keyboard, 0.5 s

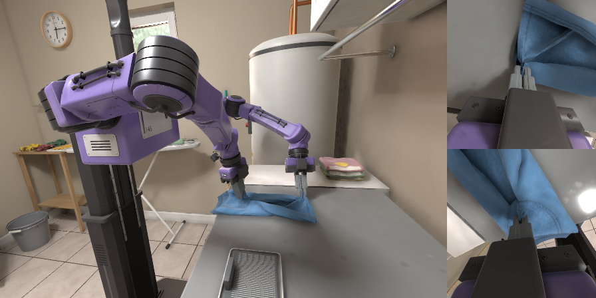R 39 329 637, 20 97 12, -60 22 -77, 3. L 254 345 651, -5 89 -45, -99 2 15, 6. Base. Camera 1222, -2 25 97, 100 6 0

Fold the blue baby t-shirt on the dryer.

R> d2 f8 w2 k4 j2 x3
